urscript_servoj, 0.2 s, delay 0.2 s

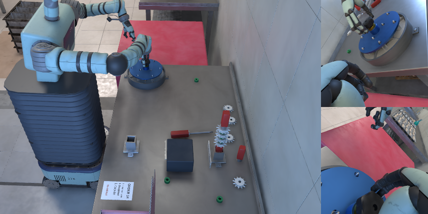R joints 99 31 -86 89 110 -48 2, 475 100 108, 0 -2 -100, 8 100 -2, 57, tips 12 5 104, 18 74 106, 4 74 106. L joints -5 60 20 133 104 -88 11, 365 325 103, 0 0 -100, -73 69 0, 27, tips 13 -12 90, 13 -66 91, 5 -36 62. Torso joints 187. Base. Camera 620 -1265 1089, -3 72 -69, 100 4 0
servoj([1.7251, 0.5398, -1.5044, 1.5564, 1.9223, -0.8377, 0.0382]) # right
rq_move(76) # right
set_thumb([0.012, 0.005, 0.104]) # right
set_index([0.018, 0.074, 0.106]) # right
set_middle([0.004, 0.074, 0.106]) # right
servoj([-0.0842, 1.0423, 0.3406, 2.3218, 1.8101, -1.5355, 0.1952]) # left
rq_move(170) # left
set_thumb([0.013, -0.012, 0.090]) # left
set_index([0.013, -0.066, 0.091]) # left
set_middle([0.005, -0.036, 0.062]) # left
set_torso([0.187])
set_base([0.000, 0.000, 0.0000])

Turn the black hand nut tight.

servoj([1.6209, 0.3514, -1.2819, 1.1580, 2.4624, -1.4609, -0.7704]) # right
rq_move(75) # right
set_thumb([0.012, 0.005, 0.105]) # right
set_index([0.018, 0.075, 0.106]) # right
set_middle([0.004, 0.075, 0.106]) # right
servoj([-0.0869, 1.0413, 0.3431, 2.3225, 1.8110, -1.5354, 0.1936]) # left
set_index([0.013, -0.067, 0.091]) # left
set_base([0.000, 0.000, -0.0002])
